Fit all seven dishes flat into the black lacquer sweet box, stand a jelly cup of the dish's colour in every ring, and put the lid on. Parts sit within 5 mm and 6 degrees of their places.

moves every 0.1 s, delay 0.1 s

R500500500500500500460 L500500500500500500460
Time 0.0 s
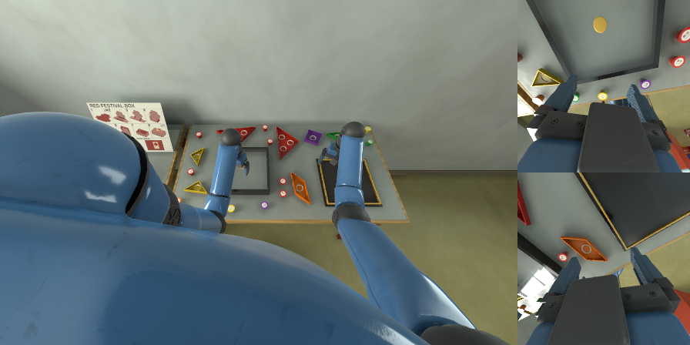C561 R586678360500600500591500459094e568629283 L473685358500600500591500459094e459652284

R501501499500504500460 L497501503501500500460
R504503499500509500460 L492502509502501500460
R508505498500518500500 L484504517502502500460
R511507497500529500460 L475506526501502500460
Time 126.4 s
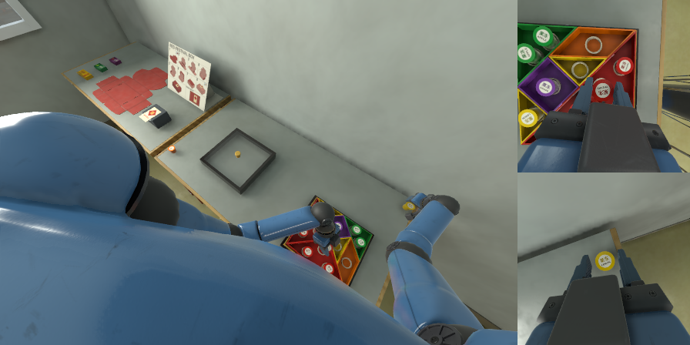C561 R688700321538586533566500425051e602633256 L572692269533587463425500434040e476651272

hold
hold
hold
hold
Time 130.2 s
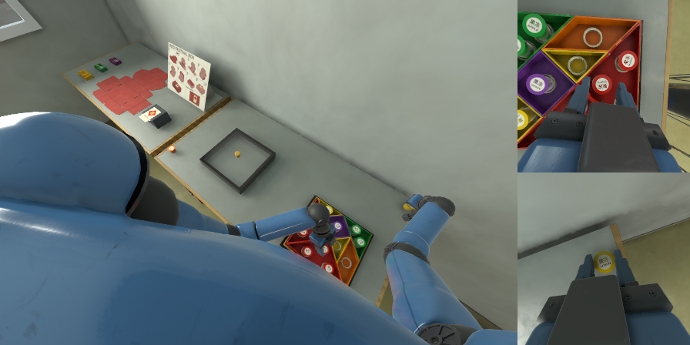C561 R685702320538586533566500425039e599635255 L569697271533587463426500433050e472652272

R453486478500503500500 L454495531500492499500
R446486475500503500500 L448497535500490500500
R442488474500502500500 L445499538500488500500
R443490474500503500500 L445500539500487499500
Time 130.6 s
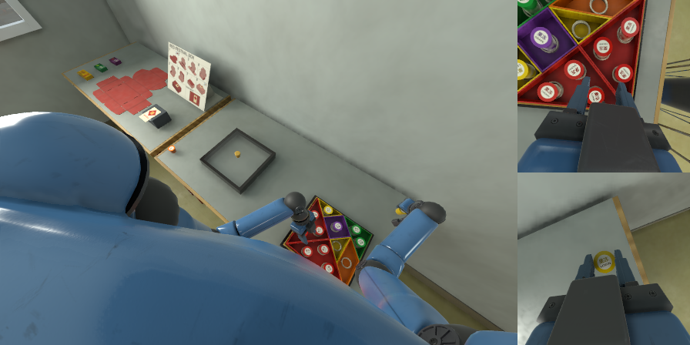C561 R666696311539586532563500423039e580647243 L551694284538586467435500424050e457653268

R443492474500503500500 L445501539499487499500
R443493474500503500500 L445502539499486500500
R443495474500503501500 L444503540500484500500
R443497474500503501500 L445503540500484500500
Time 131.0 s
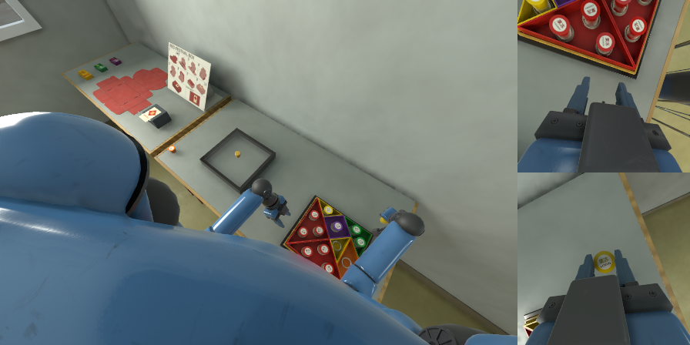C561 R641692300541586530560500420039e559653228 L526695301546585474451500413050e447652257

R442499473499503500500 L445502540500483500500
R442500474499502500500 L444502541500482500500
R443502474500502500500 L444502541500481500500
R443503474500503500500 L444502542501480500500
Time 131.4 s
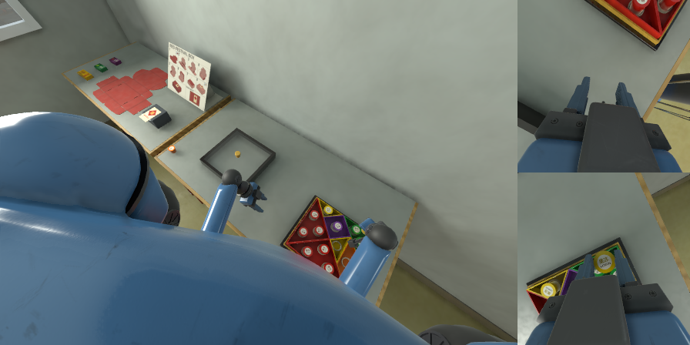C561 R615691288542587528556500417039e543651208 L502695319552584486475499403050e452651249

R448504476500503501500 L444501542501480500500
R457504481500502501500 L443501542500479499500
R470505487 L443501543500478499500
R483505493500501500500 L443501544500477500500
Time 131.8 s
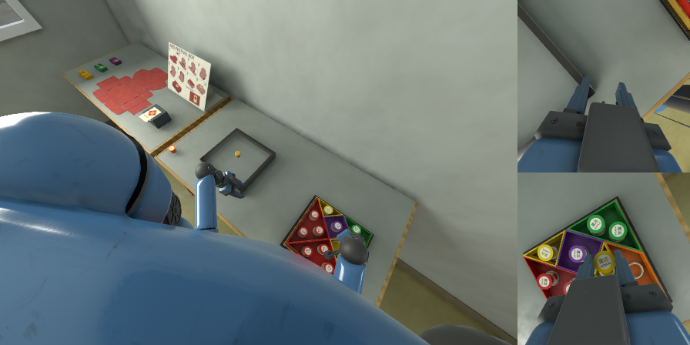C561 R593692278543587526553500415039e542645187 L477696336556583503506500400050e458652256

R492503497 L442501544500476500500
L441500543501475500500
L441500543501474499500
L441500543501473499500
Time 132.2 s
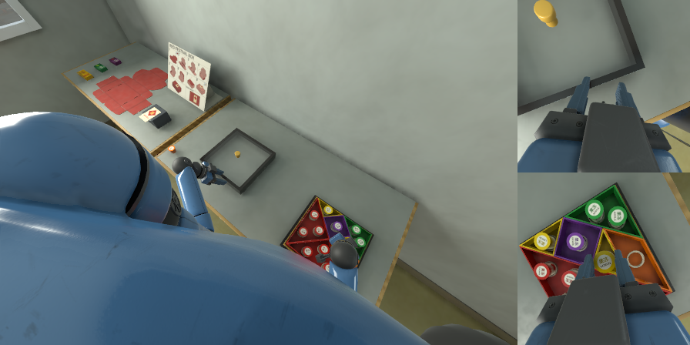C561 R588693275543587526552500415039e545643182 L452696354552582523540500408050e455653269

R500500500 L440501543501472500500
L440502543501471500500
L439502543502470500500
L438502543502470500500
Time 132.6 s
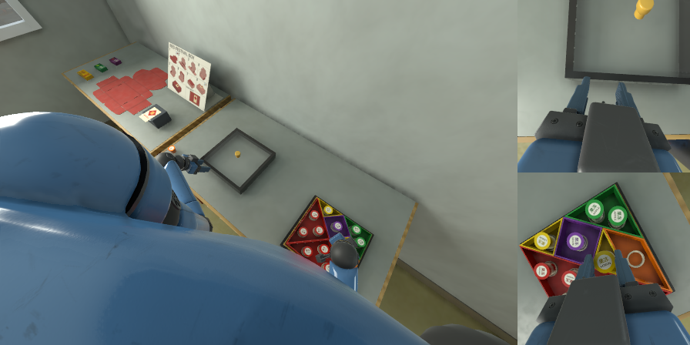C561 R588694275543587526552500415039e545643182 L426696373540581543574499432050e447652281

L438502542502469500500
L438503542502468500500
L437503541503467500500
L437502541503466500500
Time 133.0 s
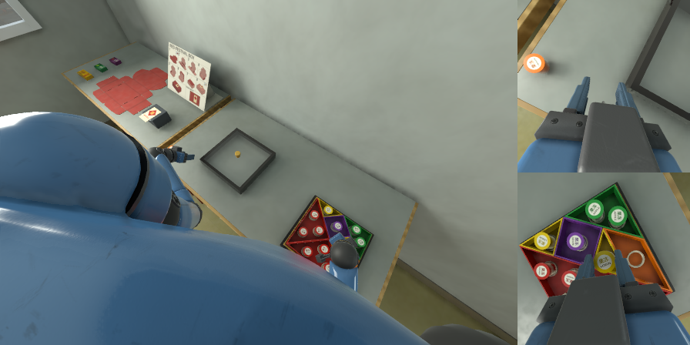C561 R588694275543587526552500415039e545643182 L399698391517579559596500472050e437648292

L443502537502468501500
L452502530502473501500
L466502521501480501500
L481501512501488501500
